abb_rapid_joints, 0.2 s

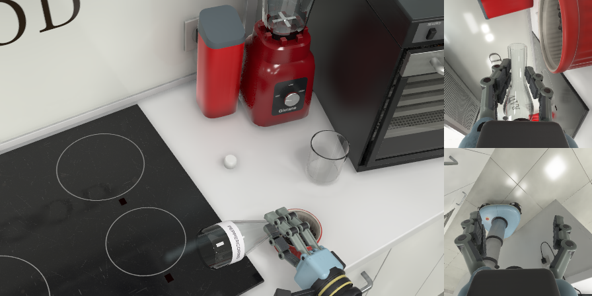R joints 29 0 84 0 -113 0, 515 -241 80, 0 0 -100, 0 -100 0, 104. L joints -31 11 108 -90 -53 3, 326 466 91, 67 74 -1, -19 16 -97, 24. Torso joints 598. Camera -247 473 922, 65 11 -75, 23 -97 6
T_ROB_R: MoveAbsJ [28.7,0.0,84.5,0.0,-112.9,0.0], vmax, fine, tool0;
T_ROB_R: g_MoveTo 104.0;
T_ROB_L: MoveAbsJ [-31.2,11.4,107.9,-90.3,-52.6,2.7], vmax, fine, tool0;
T_ROB_L: g_MoveTo 24.3;
Set_torso [598.5];

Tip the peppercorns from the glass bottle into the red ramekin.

T_ROB_L: MoveAbsJ [-31.3,11.7,108.5,-89.1,-52.8,10.7], vmax, fine, tool0;
T_ROB_L: g_MoveTo 0.0;
